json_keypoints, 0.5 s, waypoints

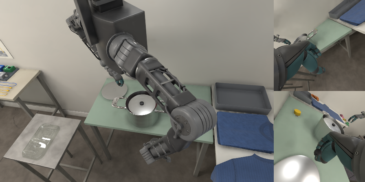R -77 -314 148, 1 0 -100, -25 97 0, 23, tips 15 27 124, 24 65 126, 7 65 125, -10 43 56. L 36 392 217, 1 2 -100, 71 71 2, 47, tips 15 -16 124, 24 -78 125, 7 -78 125, -10 -41 66. Base. Camera 285 768 1171, -30 -64 -71, -85 52 -11
{"right": {"points": [-78.2, -313.2, 268.0, -71.8, -334.5, 148.1, -82.7, -292.7, 147.9], "thumb": [14.8, 26.7, 124.0], "index": [23.9, 64.8, 125.7], "middle": [6.7, 65.1, 125.0], "ring": [-10.0, 43.2, 55.5]}, "left": {"points": [35.0, 389.4, 337.2, 59.4, 415.2, 217.7, 12.0, 367.8, 216.6], "thumb": [14.8, -15.7, 124.3], "index": [23.6, -77.6, 125.3], "middle": [6.7, -77.8, 125.4], "ring": [-9.8, -40.6, 65.8]}, "base": [0.0, 0.0, 0.000]}

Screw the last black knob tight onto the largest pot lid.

{"right": {"points": [-48.2, -405.9, 191.6, -41.7, -418.8, 71.6, -54.9, -394.3, 71.5], "thumb": [18.8, 50.7, 116.0], "index": [22.1, 50.5, 120.5], "middle": [6.2, 53.6, 120.6]}, "left": {"points": [35.2, 389.4, 337.0, 59.5, 415.1, 217.6, 12.2, 367.9, 216.4], "thumb": [15.0, -15.2, 124.3], "index": [23.5, -78.5, 125.2], "middle": [6.6, -77.7, 125.5], "ring": [-9.9, -40.8, 65.0]}, "base": [-0.1, 0.1, 0.000]}
